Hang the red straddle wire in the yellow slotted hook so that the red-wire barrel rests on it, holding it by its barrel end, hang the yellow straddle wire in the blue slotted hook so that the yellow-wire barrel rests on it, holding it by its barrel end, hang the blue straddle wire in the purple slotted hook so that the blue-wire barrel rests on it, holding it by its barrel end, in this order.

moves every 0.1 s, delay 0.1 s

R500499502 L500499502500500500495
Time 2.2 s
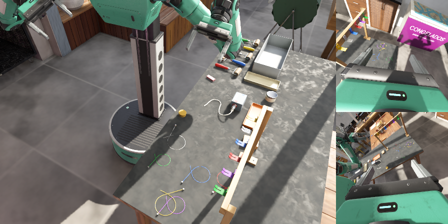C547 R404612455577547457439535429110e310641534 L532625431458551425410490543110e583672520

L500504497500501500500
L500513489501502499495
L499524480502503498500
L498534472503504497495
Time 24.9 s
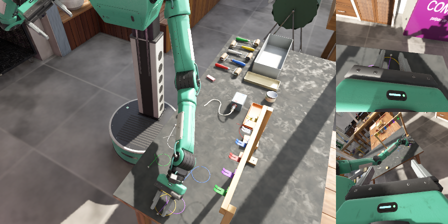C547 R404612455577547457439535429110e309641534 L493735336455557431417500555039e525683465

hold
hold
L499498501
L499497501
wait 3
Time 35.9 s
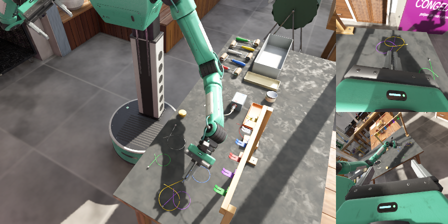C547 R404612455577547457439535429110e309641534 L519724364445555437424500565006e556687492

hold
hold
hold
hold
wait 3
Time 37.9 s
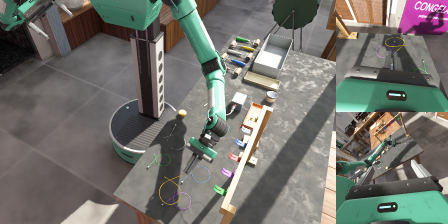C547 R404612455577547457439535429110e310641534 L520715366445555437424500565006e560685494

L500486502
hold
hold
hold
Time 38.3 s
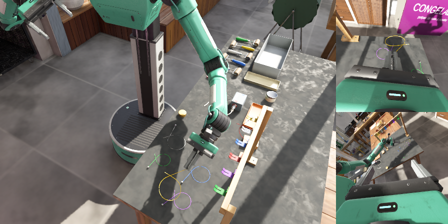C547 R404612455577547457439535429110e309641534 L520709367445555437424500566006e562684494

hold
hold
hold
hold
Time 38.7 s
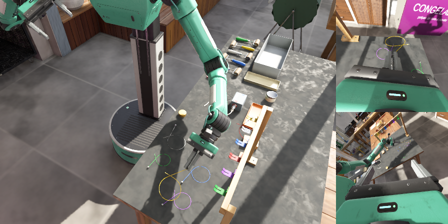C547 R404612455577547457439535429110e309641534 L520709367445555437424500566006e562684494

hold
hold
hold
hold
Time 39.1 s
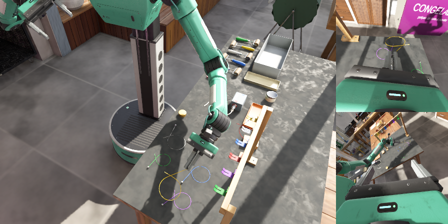C547 R404612455577547457439535429110e309641534 L520709367445555437424500565006e562684494

hold
hold
hold
hold
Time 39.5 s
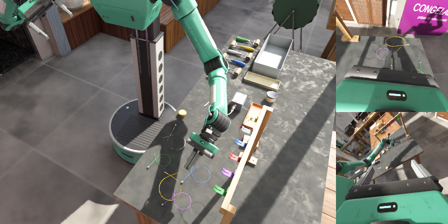C547 R404612455577547457439535429110e309641534 L520709367445555437424500565006e562684494

hold
hold
hold
hold
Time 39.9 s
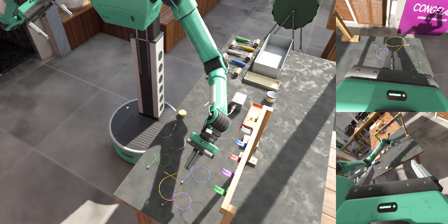C547 R404612455577547457439535429110e309641534 L520709367445555437424500566006e562684494

hold
hold
hold
hold
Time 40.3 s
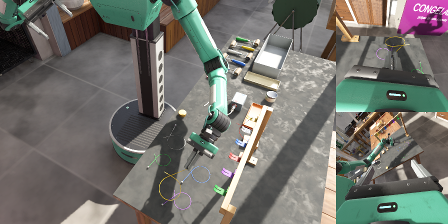C547 R404612455577547457439535429110e309641534 L520709367445555437424500565006e562684494

hold
hold
hold
hold
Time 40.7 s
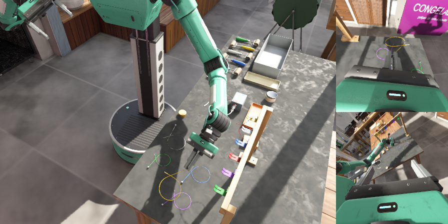C547 R404612455577547457439535429110e309641534 L520709367445555437424500566006e562684494

hold
hold
hold
hold
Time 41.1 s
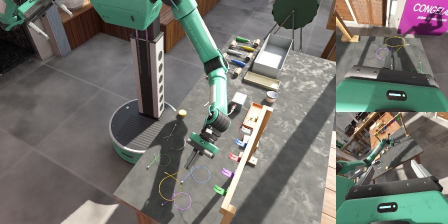C547 R404612455577547457439535429110e309641534 L520709367445555437424500565006e562684494

hold
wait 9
L500497501
L500491501
L499484502e501498497
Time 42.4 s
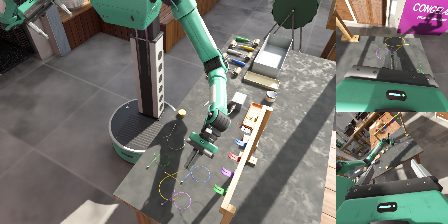C547 R404612455577547457439535429110e309641534 L520708367445555437424500565006e562684494

L494474507502502496500e507493494
L490466512505505492500e515485489
L493461514508507489500e521475482
L499460514510508488500e523469477
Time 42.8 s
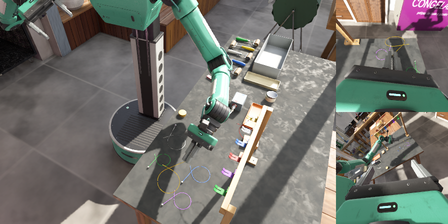C547 R404612455577547457439535429110e309641534 L518697370447562442428503569006e566680492

L507461513510509487500e523465475
L514462512510509486500e522463475
L520464511510509486500e519461475
L524466509510509487500e515461476
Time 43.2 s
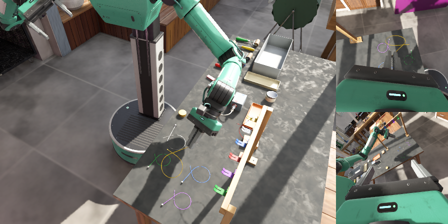C547 R404612455577547457439535429110e310641534 L522681375456579458438506578006e576666483

L528469506510509487500e511462476
L531473504510509486500e507465476
L533476500510509486500
L534479497510509486500
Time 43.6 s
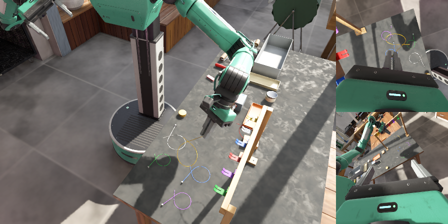C547 R404612455577547457439535429110e309641534 L535669376469592476450506586006e582650473

L534483494510508486500
L531487492510508487500
L522491493508507488500
L513495496506506490500e491485483
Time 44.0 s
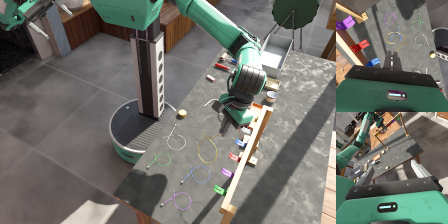C547 R404612455577547457439535429110e309641534 L549663372486599494462501592006e580638463

L505497499503503494500e496489491
hold
hold
L500499502
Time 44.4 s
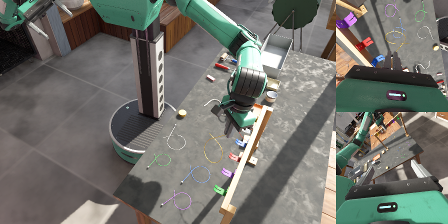C547 R404612455577547457439535429110e309641534 L551662371494600498466500594006e578634459

hold
hold
hold
hold
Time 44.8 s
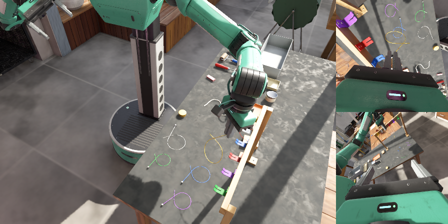C547 R404612455577547457439535429110e309641534 L551662371494600498466500594006e578634459

hold
hold
hold
hold
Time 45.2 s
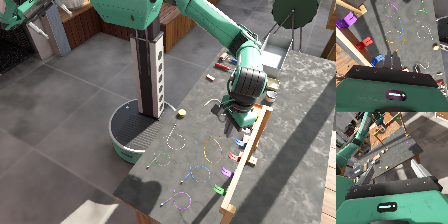C547 R404612455577547457439535429110e309641534 L551662371494600498466500594006e578634459

hold
hold
hold
hold
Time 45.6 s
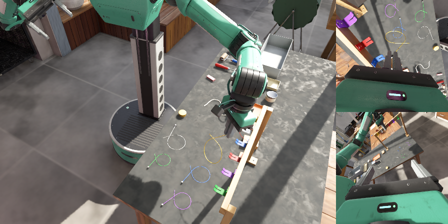C547 R404612455577547457439535429110e309641534 L551662371494600498466500594006e578634459

hold
hold
hold
hold
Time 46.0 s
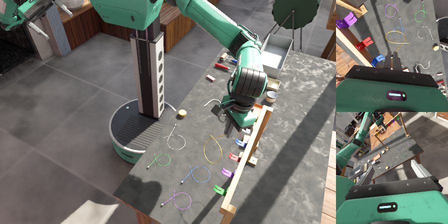C547 R404612455577547457439535429110e309641534 L551662371494600498466500594006e578634459

hold
hold
hold
hold
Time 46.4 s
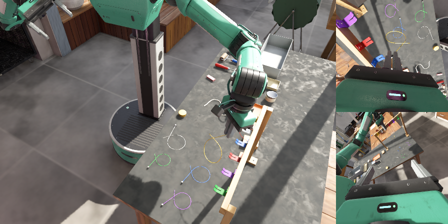C547 R404612455577547457439535429110e309641534 L551662371494600498466500594006e578634459

hold
hold
hold
hold
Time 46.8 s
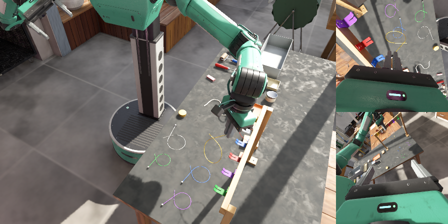C547 R404612455577547457439535429110e309641534 L551662371494600498466500594006e578634459

hold
hold
hold
L502500498
L505502494
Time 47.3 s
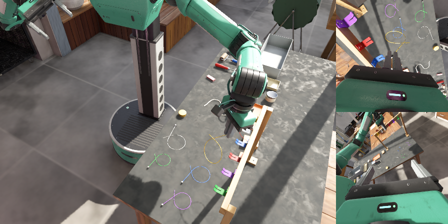C547 R404612455577547457439535429110e309641534 L552662371494600498466500594006e578634459

L509502493
L512501493
L511500495
L509499496
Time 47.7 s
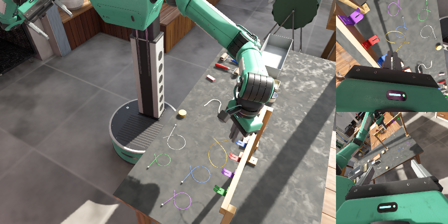C547 R404612455577547457439535429110e309641534 L556664367493600498466499594006e577633457

L507499497
L506500498
L505501499
L503500500
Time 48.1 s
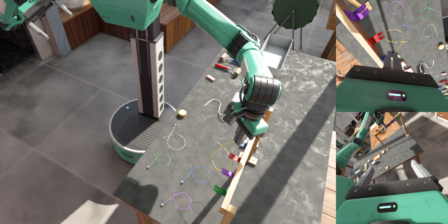C547 R404612455577547457439535429110e309641534 L559664365494600498466500594006e576633456

L501499501
hold
hold
hold
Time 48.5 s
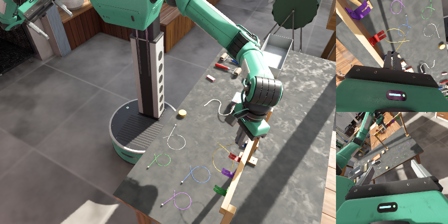C547 R404612455577547457439535429110e309641534 L560664365494600498466500594006e576632456

hold
hold
L499498502
hold
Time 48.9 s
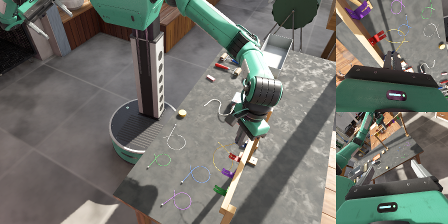C547 R404612455577547457439535429110e309641534 L560664365494600498466500594006e576632456

hold
hold
hold
hold
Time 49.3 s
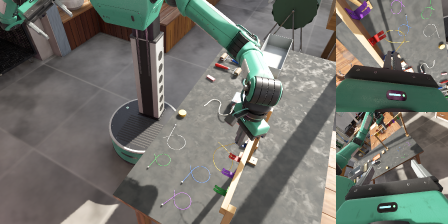C547 R404612455577547457439535429110e309641534 L560664365494600498466500594006e576632456

hold
hold
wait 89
L500499501
L500500501500501500510
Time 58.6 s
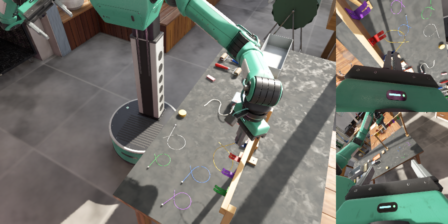C547 R404612455577547457439535429110e309641534 L560664365494600498466500594006e576632456

L500499501500501500508
L499499502500500500500
hold
hold
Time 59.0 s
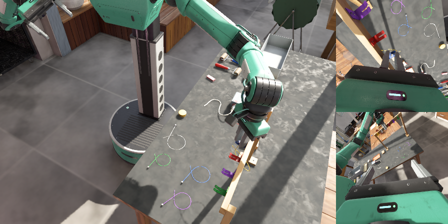C547 R404612455577547457439535429110e309641534 L560664365494600498466500594015e576632456

L499494503
L498489504
L494483506
L488483508499500500532e504492500
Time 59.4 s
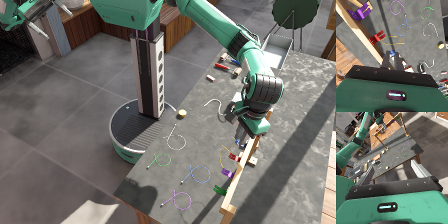C547 R404612455577547457439535429110e309641534 L559662366494600498466500594014e576632456

L476495508496498502500e507498506
L466510507492496503500
L460522507491495504500
L458527507490495506500
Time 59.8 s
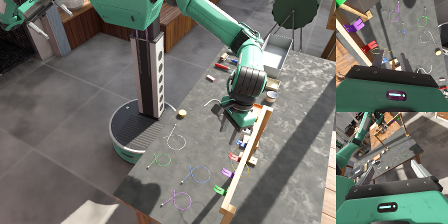C547 R404612455577547457439535429110e309641534 L548662368491599490463506593046e579632459

L458530507490495507500
L460532507491494507500
L462535508492494507500
L464537508492495507500
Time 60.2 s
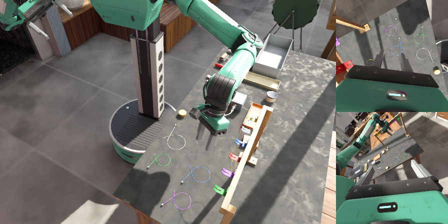C547 R404612455577547457439535429110e309641534 L530677371483595475454514588046e582638466

L468538506492494508500
L470541506492494509500e494529513
L474543505493494510500
L477545504493493511500
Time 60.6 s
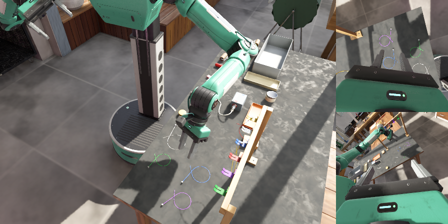C547 R404612455577547457439535429110e309641534 L516694374474589463445517581046e582648471

L482546502492493512500
L488547500492493513500
L496546497493493514500
L503545495494493515500
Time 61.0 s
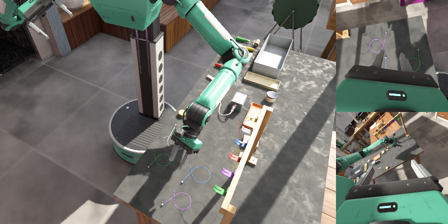C547 R404612455577547457439535429110e309641534 L509715374462579451433513573046e579661479

L512542492494493515500
L518537489494493515500
L517525490496494512500
L513515494498496507500
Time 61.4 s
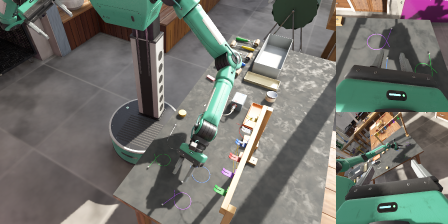C547 R404612455577547457439535429110e309641534 L515733369451564441424501565046e572672486

L507505498498498503500
hold
hold
hold
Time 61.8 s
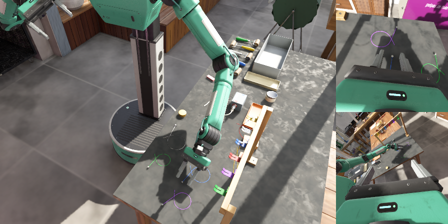C547 R404612455577547457439535429110e309641534 L517735368450561439423500563046e571674487

hold
hold
L500499500
hold
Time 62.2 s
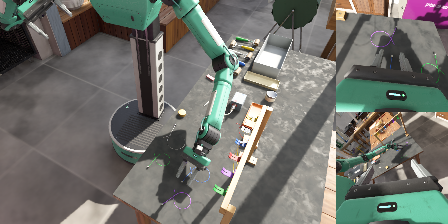C547 R404612455577547457439535429110e309641534 L517735368450561439423500563046e571674487

hold
hold
L499499501500500500479
L497501501
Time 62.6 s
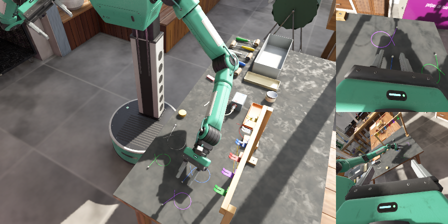C547 R404612455577547457439535429110e309641534 L517735368450561439423500563046e571674487

L496502500500500500473
L497502500
L498502501
L498503501
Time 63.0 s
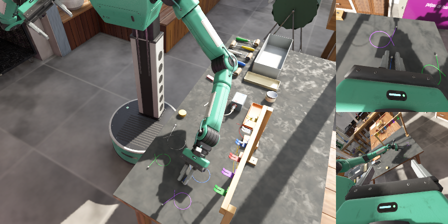C547 R404612455577547457439535429110e309641534 L516737368450562439423500563017e570675486

L499503501
L499502500
L498502500
L498503500
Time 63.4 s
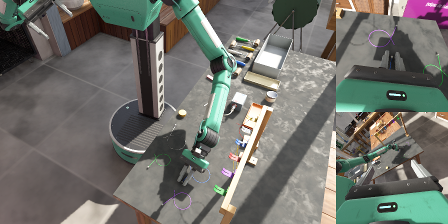C547 R404612455577547457439535429110e309641534 L516738367450561439423500563017e568676486

L500499501
hold
hold
hold
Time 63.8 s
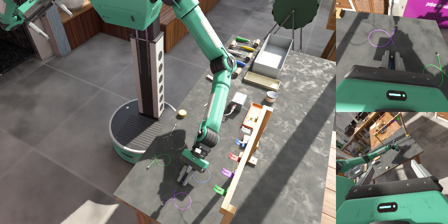C547 R404612455577547457439535429110e310641534 L516738367450562439423500563017e568676486

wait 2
L499499501500500500483
hold
L499498501
hold
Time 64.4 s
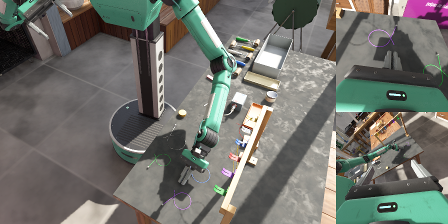C547 R404612455577547457439535429110e309641534 L516738367450562439423500563005e568676486

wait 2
L500492501
L500484501
L499474502
L496468502499500500500
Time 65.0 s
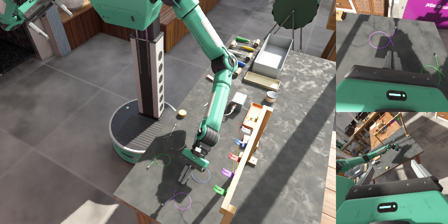C547 R404612455577547457439535429110e309641534 L515735367450562439423500563005e570674486

L493473497494499502500
L489481490488498504500
L487484487485496505500
L488482487484495506500
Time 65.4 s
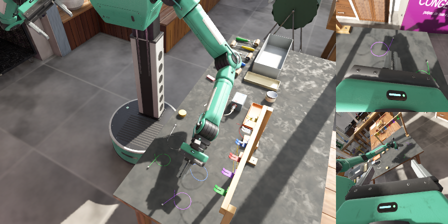C547 R404612455577547457439535429110e309641534 L512724365449552431421504561005e571674488

L490480488483494506500
L492480490484493506500
L494479491485491506500e476523510
L497478493486490506500e472525512
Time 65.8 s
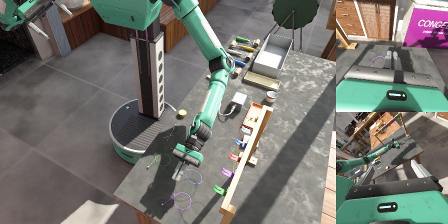C547 R404612455577547457439535429110e309641534 L508715359453530417415510552005e564682491

L500476495486489506500e482515508
L503474496487487506500e498501500
L508475498490485505500e508493495
L511475500492484505500e506495496
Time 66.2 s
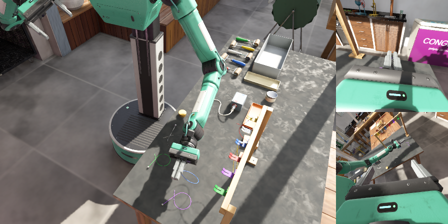C547 R404612455577547457439535429110e309641534 L508707357465511407407510536005e561685493

L514476501494484504500
L516476502494483503500
L517476503496482502500
L518478504497482502500
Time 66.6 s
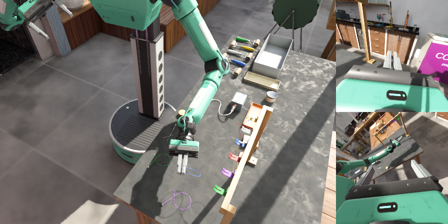C547 R404612455577547457439535429110e309641534 L514697356488499401401507512005e563683493

L519478503498482501500
L519479502499481501500
L518479501500481501500
L518480501500482501500
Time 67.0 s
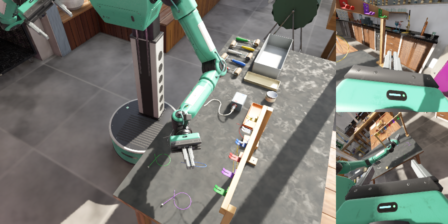C547 R404612455577547457439535429110e309641534 L524687357520497402402504480005e557686492

L518480500500482500500
L517479498500481500500
L515480496500481501500
L515480495500482501500
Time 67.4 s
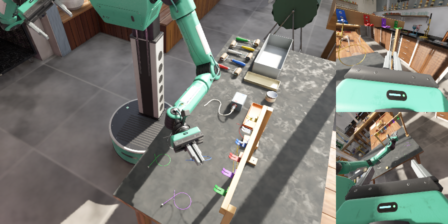C547 R404612455577547457439535429110e309641534 L531679356542498410410504457005e551688488

L514480493500482501500
L511480491500482501500
L509479489501482502500
L508479487500482503500
